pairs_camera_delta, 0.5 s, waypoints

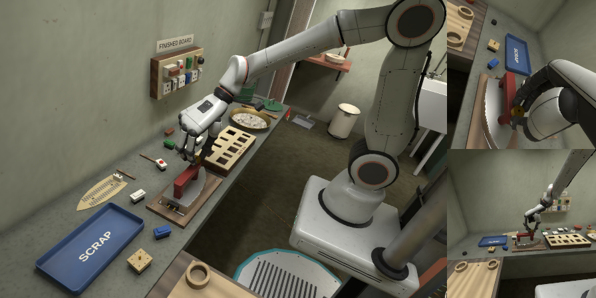R -82 23 832, -18 80 57, -76 25 -60, 18, tips 22 48 176, 34 87 178, 8 87 178, -14 58 83, -31 58 75. Camera 642, 17 -81 -56

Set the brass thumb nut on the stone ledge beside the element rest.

position x=+0 y=-3 z=-2 rotation rx=+4.5 ry=-22.1 rz=-15.9 grip=-15 thumb thumb_x=+1 thumb_y=+14 thumb_z=-4 index index_x=-1 index_y=-7 index_z=-2 middle middle_x=+1 middle_y=-7 middle_z=-3 ring ring_x=+0 ring_y=+2 ring_z=-3 little little_x=+0 little_y=+1 little_z=-3
